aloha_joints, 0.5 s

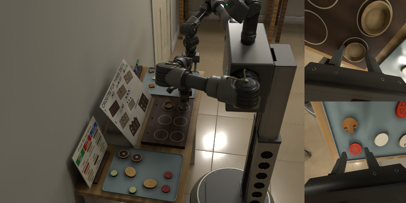R joints 92 76 -122 128 -65 -18 -132, 309 -449 46, 0 0 -100, 100 0 0, 47. L joints 85 -21 -112 93 -71 -5 34, 338 -111 38, 1 0 -100, 17 -98 0, 56. Torso joints 857. Base. Camera 275 1379 1346, 12 -75 -65, -99 -12 -5
[1.491, -0.374, -1.948, 1.617, -1.232, -0.094, 0.593, 0.51, 1.603, 1.332, -2.125, 2.240, -1.141, -0.306, -2.308, 0.43, 0.857, 0.000, 0.000, 0.000]

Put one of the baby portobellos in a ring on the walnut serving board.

[1.522, -0.361, -1.919, 1.652, -1.250, -0.077, 0.613, 0.58, 1.603, 1.332, -2.125, 2.241, -1.142, -0.307, -2.307, 0.43, 0.857, 0.000, 0.000, 0.000]
